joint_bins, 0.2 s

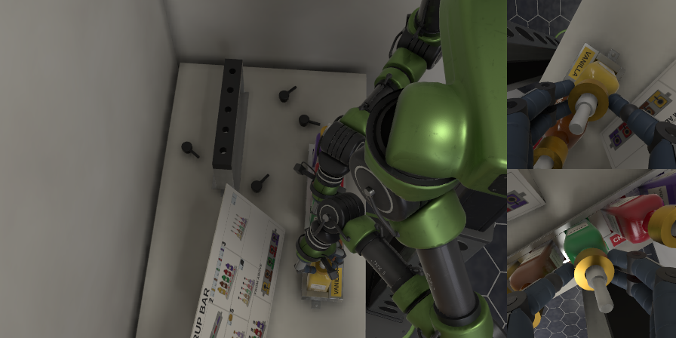R joints -69 -19 118 5 -68 170, 181 54 195, -3 -15 -99, -20 -97 16, 32, tips 0 -25 145, 12 25 146, -12 25 146. L joints -38 -49 132 -32 -84 -103, 146 224 194, -22 3 -98, 76 63 -15, 33, tips 0 25 145, 12 -25 147, -12 -25 146. Torso joints 837. Base. Camera 176 617 1548, 13 -39 -91, -96 -29 -1

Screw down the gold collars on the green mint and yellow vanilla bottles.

130 128 128 138 126 109 68 128 123 129 128 132 129 128 131 129 136 131 128 129 118 139 70 128 131 129 128 125 129 128 126 129 128 128 128 128
